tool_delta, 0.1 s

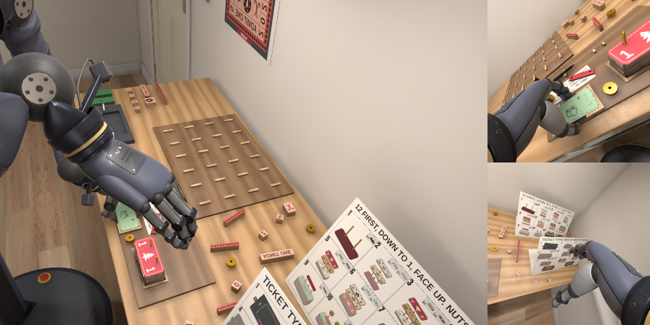R -95 416 363, 0 100 0, 98 0 -18, 96, tips 15 -12 123, 21 106 124, 4 106 125, -13 107 122, -28 104 102. L -263 861 770, 3 100 1, -91 3 -41, 60, tips 15 -9 124, 23 -84 125, 6 -84 125, -10 -40 66, -21 -39 60. Base. Camera 882, 6 64 77, 100 -10 0

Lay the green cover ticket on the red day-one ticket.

R500501500t500500500 L500500501500500500490t500492500i500508500m501508501r500500500l501500499 B500500500
